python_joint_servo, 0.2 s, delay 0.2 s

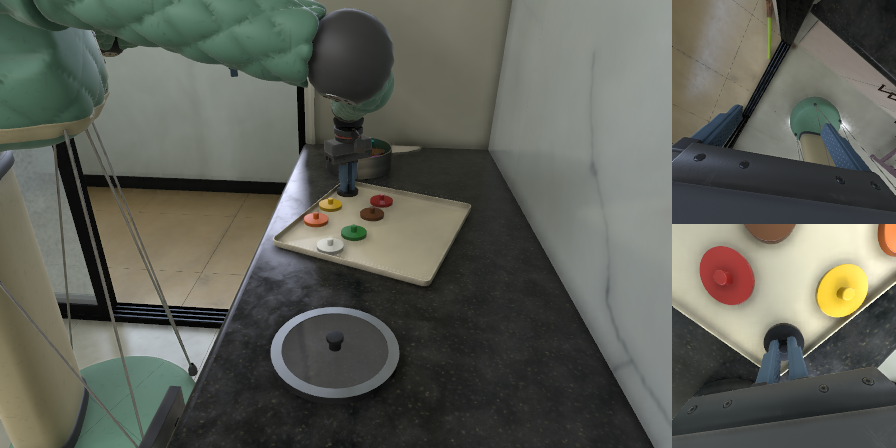R joints 78 26 -107 100 -106 70 -28, 696 10 24, 0 0 -100, -96 -28 0, 11. L joints -10 65 12 139 73 -108 41, 456 451 242, 0 0 -100, 0 -100 0, 110. Torso joints 801. Base. Camera 393 -1066 515, 22 85 -47, 97 -24 0
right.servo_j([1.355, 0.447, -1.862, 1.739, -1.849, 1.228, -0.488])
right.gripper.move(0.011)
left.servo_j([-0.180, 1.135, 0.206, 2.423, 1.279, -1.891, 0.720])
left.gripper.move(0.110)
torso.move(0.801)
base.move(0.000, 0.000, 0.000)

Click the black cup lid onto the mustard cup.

right.servo_j([1.377, 0.447, -1.847, 1.759, -1.829, 1.252, -0.480])
right.gripper.move(0.006)
left.servo_j([-0.183, 1.134, 0.208, 2.425, 1.279, -1.892, 0.720])
